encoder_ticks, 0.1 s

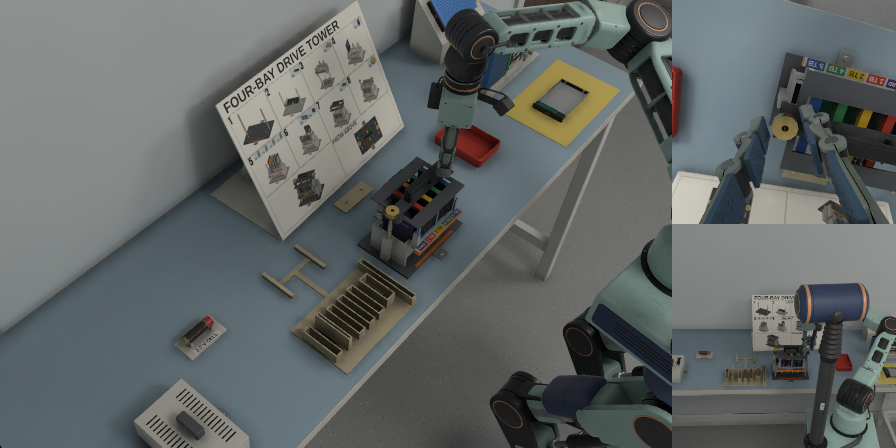R joints 34 73 104 103 110 -99 -143, 463 159 152, 0 1 -100, -59 81 1, 35. Torso joints 279. Base. Camera -147 1064 1212, 45 -46 -76, -68 -73 4
2430,2883,3231,3221,3298,922,421,35,279,0,0,2048

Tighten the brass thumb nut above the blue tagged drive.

2422,2909,3251,3219,3280,895,122,14,279,0,0,2048
